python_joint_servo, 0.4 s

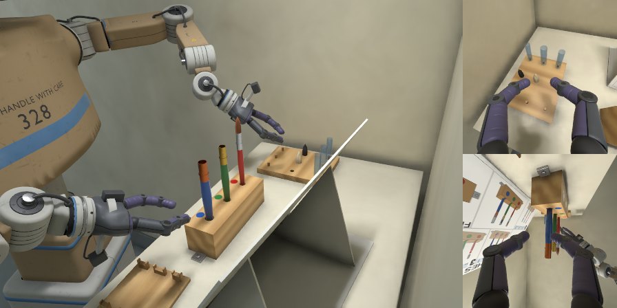R joints 76 73 -111 138 9 -26 -22, 401 -180 137, 68 61 -41, -67 74 0, 36, tips 0 -26 146, 0 26 147. L joints 97 30 -113 101 -42 -48 -124, 586 198 111, 81 -4 -59, -5 -100 -1, 33, tips 0 26 146, 0 -24 147. Torso joints 457. Base. Camera 588 -657 509, -14 87 -47, 99 12 -7
right.servo_j([1.328, 1.272, -1.941, 2.408, 0.155, -0.462, -0.390])
right.gripper.move(0.036)
right.move_thumb(0.000, -0.026, 0.146)
right.move_index(0.000, 0.026, 0.147)
left.servo_j([1.696, 0.519, -1.973, 1.767, -0.734, -0.844, -2.171])
left.gripper.move(0.033)
left.move_thumb(0.000, 0.026, 0.146)
left.move_index(0.000, -0.024, 0.147)
torso.move(0.457)
base.move(0.000, 0.000, 0.000)

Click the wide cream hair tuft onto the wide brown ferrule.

right.servo_j([1.326, 1.273, -1.942, 2.409, 0.157, -0.462, -0.392])
left.servo_j([1.601, 0.458, -2.040, 1.549, -0.525, -0.810, -2.299])
left.gripper.move(0.034)
